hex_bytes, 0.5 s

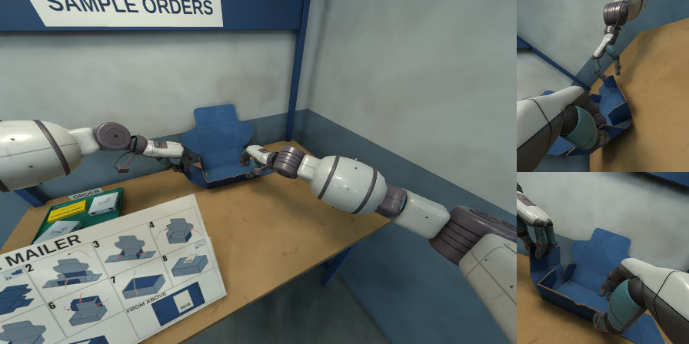R -50 464 574, -40 88 26, -35 -41 85, 36, tips 22 30 153, 30 85 155, 5 86 154. L -312 444 552, 4 95 31, -89 18 -41, 0, tips 21 -49 153, 29 -66 154, 6 -67 155. Base. Head 3 40. Camera 567, 0 64 77, 100 0 0

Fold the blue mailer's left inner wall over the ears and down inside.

76A7D9A568187F4827D598038458008007918018007A78017FD8007FC800800800FFF800800800800800800800800800800800800800800
